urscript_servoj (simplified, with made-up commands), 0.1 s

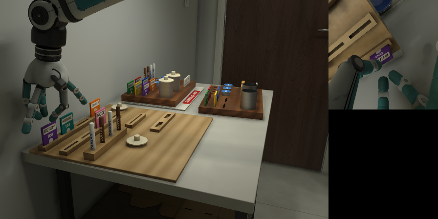R joints -8 74 37 -1 59 7, 839 107 897, 17 1 -99, 99 2 17, 19, tips 0 -17 146, 113 -36 129, 10 14 147, -10 14 146, -112 -36 129. Torso joints 731. Base. Camera 292 701 1174, 33 -88 -33, -93 -36 1
servoj([-0.1412, 1.2984, 0.6394, -0.0199, 1.0354, 0.1279])
rq_move(225)
set_thumb([0.000, -0.017, 0.146])
set_index([0.113, -0.036, 0.129])
set_middle([0.010, 0.014, 0.147])
set_ring([-0.010, 0.014, 0.146])
set_little([-0.112, -0.036, 0.129])
set_torso([0.731])
set_base([0.000, 0.000, 0.0000])

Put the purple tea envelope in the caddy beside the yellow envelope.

servoj([-0.1399, 1.2949, 0.6471, -0.0196, 1.0313, 0.1264])
set_thumb([0.000, -0.018, 0.146])
set_index([0.112, -0.037, 0.130])
set_middle([0.010, 0.014, 0.146])
set_little([-0.112, -0.036, 0.130])
